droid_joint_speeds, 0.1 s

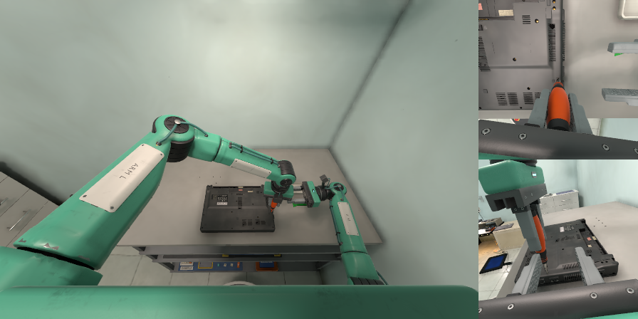R joints 10 18 6 78 -81 99 -90, 526 -229 119, 0 99 -12, 100 1 0, 50. L joints 87 -9 -118 81 91 -63 -101, 487 -156 121, 0 0 -100, -18 -98 0, 26. Torso joints 771. Base. Head 0 46. Camera 135 -2 763, 69 0 -72, 0 -100 0

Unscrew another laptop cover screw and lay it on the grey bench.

[-0.01, 0.02, 0.04, 0.20, 0.04, 0.01, 0.20, 0.55, 0.18, 0.05, 0.01, 0.15, 0.12, 0.08, 2.27, 1.00, -0.076, 0.000, 0.000, 0.00, 0.00, 0.00]
